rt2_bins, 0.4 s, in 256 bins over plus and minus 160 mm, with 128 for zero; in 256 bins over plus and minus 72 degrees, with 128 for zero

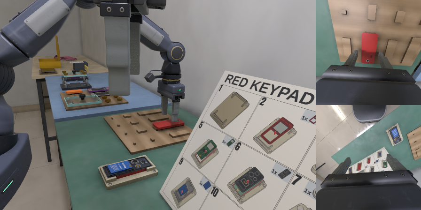R 443 -43 287, 0 0 -100, 0 100 0, 110. L 530 428 56, 0 0 -100, -46 89 0, 62. Base. Camera 481 -317 336, 1 95 -31, 100 0 3

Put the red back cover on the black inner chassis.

0 128 128 128 128 128 128 0 128 128 121 128 128 128 111 128 128 128
